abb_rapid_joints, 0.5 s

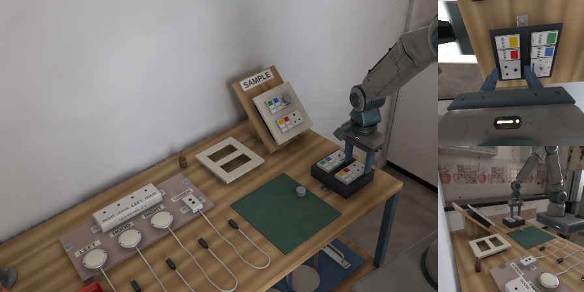R joints 3 16 -7 128 3 36 72, 435 -58 65, 1 0 -100, 99 11 1, 57. Torso joints 462. Base. Camera -208 698 886, 71 -35 -61, -51 -86 -9
MoveAbsJ [2.9,15.8,-6.6,127.8,3.1,36.2,72.2], vmax, fine, tool0;
g_MoveTo 56.7;
Set_torso [461.8];
Set_base [0.0,0.0,0.0];

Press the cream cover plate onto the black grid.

MoveAbsJ [-4.0,17.4,-1.1,119.1,0.5,43.3,86.6], vmax, fine, tool0;
g_MoveTo 33.9;
